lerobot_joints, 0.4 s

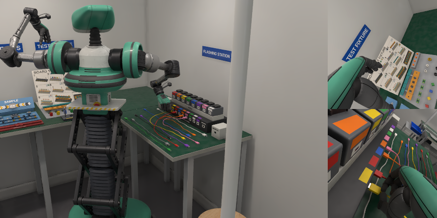R joints 72 40 -101 71 -104 100 1, 435 -341 28, 5 -9 -99, -80 -60 1, 0, tips 15 41 106, 19 54 109, 7 45 63, -10 43 56, -22 42 51. L joints -5 86 53 104 90 -99 11, 370 468 510, 0 0 -100, -100 0 0, 96, tips 15 12 123, 21 -106 124, 4 -106 125, -13 -107 122, -28 -104 102. Torso joints 343. Base. Camera -1636 -569 763, 94 12 -32, 12 -99 0
{"right_j1.pos": 71.6, "right_j2.pos": 40.2, "right_j3.pos": -100.9, "right_j4.pos": 71.0, "right_j5.pos": -104.3, "right_j6.pos": 99.9, "right_j7.pos": 0.7, "right_grip.pos": 0, "right_thumb_x.pos": 15.4, "right_thumb_y.pos": 40.8, "right_thumb_z.pos": 106.5, "right_index_x.pos": 18.6, "right_index_y.pos": 54.2, "right_index_z.pos": 108.9, "right_middle_x.pos": 6.7, "right_middle_y.pos": 44.6, "right_middle_z.pos": 62.6, "right_ring_x.pos": -10.0, "right_ring_y.pos": 42.9, "right_ring_z.pos": 55.8, "right_little_x.pos": -22.1, "right_little_y.pos": 41.7, "right_little_z.pos": 51.2, "left_j1.pos": -5.0, "left_j2.pos": 86.4, "left_j3.pos": 53.1, "left_j4.pos": 103.6, "left_j5.pos": 89.6, "left_j6.pos": -99.3, "left_j7.pos": 10.9, "left_grip.pos": 100, "left_thumb_x.pos": 15.0, "left_thumb_y.pos": 12.0, "left_thumb_z.pos": 123.1, "left_index_x.pos": 21.1, "left_index_y.pos": -105.7, "left_index_z.pos": 124.2, "left_middle_x.pos": 3.9, "left_middle_y.pos": -106.2, "left_middle_z.pos": 125.3, "left_ring_x.pos": -12.6, "left_ring_y.pos": -106.9, "left_ring_z.pos": 121.5, "left_little_x.pos": -28.1, "left_little_y.pos": -104.4, "left_little_z.pos": 102.2, "t1.pos": 342.6, "forward.pos": 0.0, "left.pos": 0.0, "turn_left.pos": 0.0}

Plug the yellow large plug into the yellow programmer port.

{"right_j1.pos": 71.8, "right_j2.pos": 40.1, "right_j3.pos": -100.8, "right_j4.pos": 71.3, "right_j5.pos": -104.3, "right_j6.pos": 100.2, "right_j7.pos": 1.0, "right_grip.pos": 0, "right_thumb_x.pos": 21.5, "right_thumb_y.pos": 64.5, "right_thumb_z.pos": 88.5, "right_index_x.pos": 24.7, "right_index_y.pos": 32.0, "right_index_z.pos": 89.9, "right_middle_x.pos": 6.7, "right_middle_y.pos": 44.6, "right_middle_z.pos": 62.5, "right_ring_x.pos": -10.1, "right_ring_y.pos": 43.2, "right_ring_z.pos": 56.1, "right_little_x.pos": -21.7, "right_little_y.pos": 41.7, "right_little_z.pos": 51.4, "left_j1.pos": -5.0, "left_j2.pos": 86.4, "left_j3.pos": 53.2, "left_j4.pos": 103.6, "left_j5.pos": 89.6, "left_j6.pos": -99.3, "left_j7.pos": 10.8, "left_grip.pos": 100, "left_thumb_x.pos": 15.0, "left_thumb_y.pos": 12.0, "left_thumb_z.pos": 123.1, "left_index_x.pos": 21.1, "left_index_y.pos": -105.7, "left_index_z.pos": 124.2, "left_middle_x.pos": 4.0, "left_middle_y.pos": -106.2, "left_middle_z.pos": 125.3, "left_ring_x.pos": -12.6, "left_ring_y.pos": -106.9, "left_ring_z.pos": 121.5, "left_little_x.pos": -28.1, "left_little_y.pos": -104.4, "left_little_z.pos": 102.2, "t1.pos": 342.6, "forward.pos": 0.2, "left.pos": -0.3, "turn_left.pos": 0.0}
